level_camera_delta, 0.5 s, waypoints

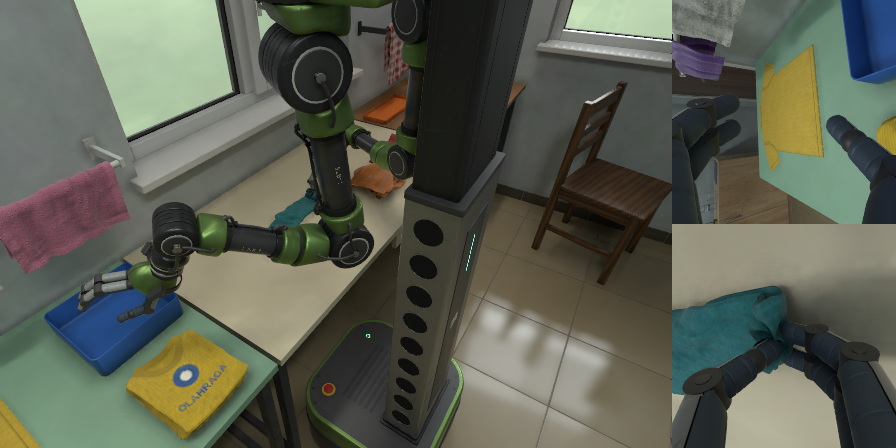R -89 799 1198, -28 93 -26, 67 38 63, 0, tips 0 -8 144, 12 6 146, -12 5 146. L -455 592 502, -86 44 -24, 37 88 29, 70, tips 0 44 146, 12 -44 147, -12 -43 147. Base. Camera 979, -2 62 78, 100 3 0

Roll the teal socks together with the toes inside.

R501501501500500499500t500523487i500481491m500480490 L500500500500500500499t500500500i500500500m500500500 B500500500
